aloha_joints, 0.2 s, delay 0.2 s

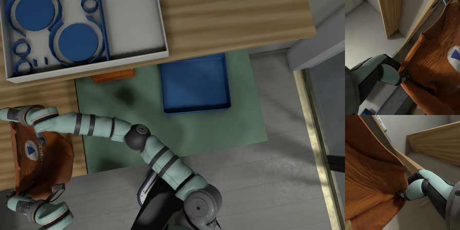R joints 74 25 -25 57 55 -53 14, 741 -95 452, 54 13 -83, 73 42 54, 0, tips 12 38 103, 19 42 105, 7 45 106. L joints 101 43 -82 108 87 -134 154, 544 99 452, 49 24 -84, -76 -36 -55, 0, tips 16 -38 102, 19 -49 106, 7 -43 104. Torso joints 361. Base. Camera 233 -335 1244, 6 -9 -99, -82 -58 0
[1.764, 0.744, -1.426, 1.883, 1.511, -2.335, 2.691, 0.00, 0.016, -0.038, 0.102, 0.019, -0.049, 0.106, 0.007, -0.043, 0.104, 1.298, 0.435, -0.443, 0.988, 0.965, -0.933, 0.252, 0.00, 0.012, 0.038, 0.103, 0.019, 0.042, 0.105, 0.007, 0.045, 0.106, 0.361, 0.000, 0.000, 0.000]

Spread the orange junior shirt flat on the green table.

[1.760, 0.748, -1.422, 1.892, 1.510, -2.329, 2.706, 0.00, 0.018, -0.065, 0.085, 0.016, -0.024, 0.092, 0.005, -0.035, 0.099, 1.290, 0.440, -0.442, 1.014, 0.960, -0.948, 0.270, 0.00, 0.017, 0.067, 0.084, 0.015, 0.022, 0.092, 0.004, 0.033, 0.099, 0.361, 0.000, 0.000, 0.000]
